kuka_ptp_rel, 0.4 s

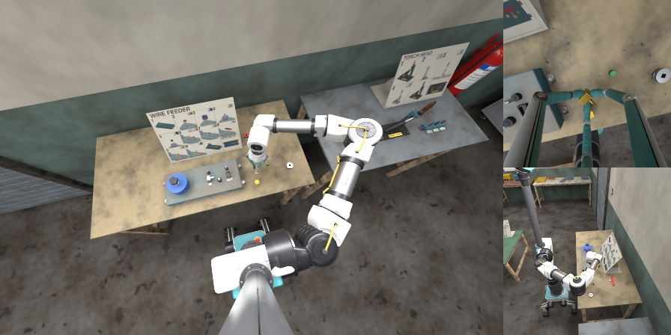R joints 113 45 -113 113 -83 76 21, 456 -129 66, 0 0 -100, -72 -69 0, 15, tips 0 -13 198, 11 6 199, -14 8 199. Torso joints 278. Base. Camera 117 -22 976, 35 -8 -93, -24 -97 0

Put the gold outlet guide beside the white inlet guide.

PTP_REL {A1 2.07, A2 -8.66, A3 -0.23, A4 -2.45, A5 3.45, A6 -1.50, A7 47.60}
GRIP(0.2)
SET_torso({t1 -1.4})
